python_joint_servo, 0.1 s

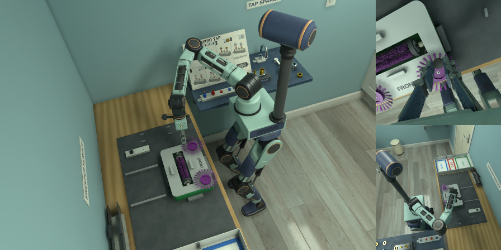R joints 59 70 90 125 -74 78 -106, 418 26 139, 2 1 -100, -17 -98 -1, 21. Torso joints 381. Base. Camera 594 1131 1490, -13 -66 -74, -95 30 -10
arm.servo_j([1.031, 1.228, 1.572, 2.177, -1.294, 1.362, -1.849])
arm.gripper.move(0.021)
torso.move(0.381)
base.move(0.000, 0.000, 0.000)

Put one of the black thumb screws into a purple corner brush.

arm.servo_j([1.031, 1.257, 1.580, 2.255, -1.315, 1.365, -2.029])
arm.gripper.move(0.017)
torso.move(0.380)
